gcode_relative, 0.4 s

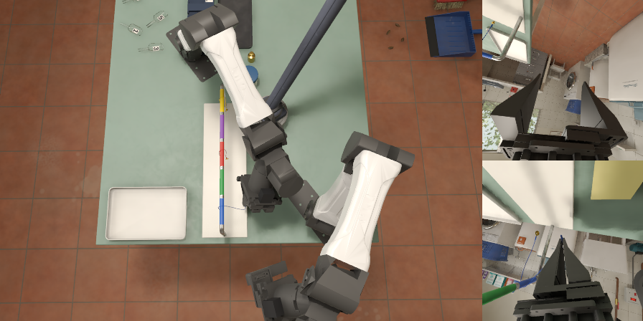R 202 164 72, 56 37 -74, -79 51 -35, 3. L 287 360 193, 57 -28 -77, 38 92 -6, 75. Camera 279 258 1014, -13 -19 -97, -81 58 0

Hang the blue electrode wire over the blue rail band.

T1 G91 G1 X0.0 Y0.0 Z0.0 A0.0 B0.0 C0.0 S18.2
